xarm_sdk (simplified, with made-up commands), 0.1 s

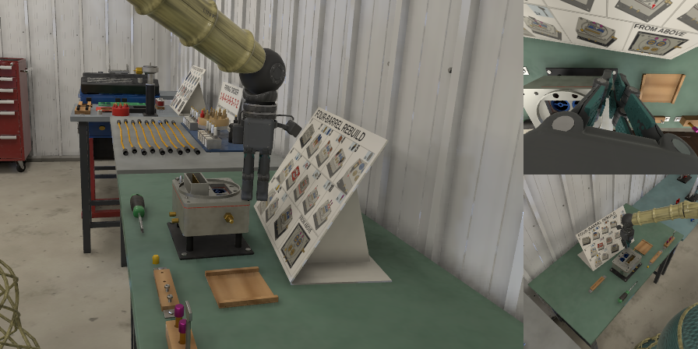R 788 67 129, -1 0 -100, 25 -97 0, 7. Base. Camera 1010 -857 413, -21 94 -26, 97 24 6
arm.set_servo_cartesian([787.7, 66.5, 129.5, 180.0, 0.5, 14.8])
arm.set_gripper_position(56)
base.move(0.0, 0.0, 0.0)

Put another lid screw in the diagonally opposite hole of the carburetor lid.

arm.set_servo_cartesian([787.3, 58.1, 127.3, 179.4, 0.2, -13.2])
arm.set_gripper_position(0)
